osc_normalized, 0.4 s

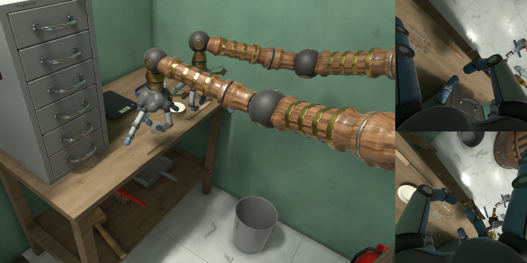R 819 -199 150, -9 -1 -100, -17 99 0, 29, tips 0 -24 163, 146 0 158, 0 24 163, -146 0 158. L 877 25 139, 3 0 -100, -100 -1 -3, 22, tips 0 20 163, 143 0 160, 0 -21 163, -146 0 157. Camera 240 758 860, 41 -68 -60, -82 -56 8

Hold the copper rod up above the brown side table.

[0.000, 0.001, -0.220, 0.000, 0.000, 0.000, 0.70, 0.000, 0.000, 0.000, 0.000, 0.000, 0.000, 0.000, 0.000, 0.000, 0.000, 0.000, 0.000, 0.002, 0.004, -0.221, 0.000, 0.000, 0.000, 0.78, 0.000, 0.000, 0.000, 0.000, 0.000, 0.000, 0.000, 0.000, 0.000, 0.000, 0.000, 0.000]
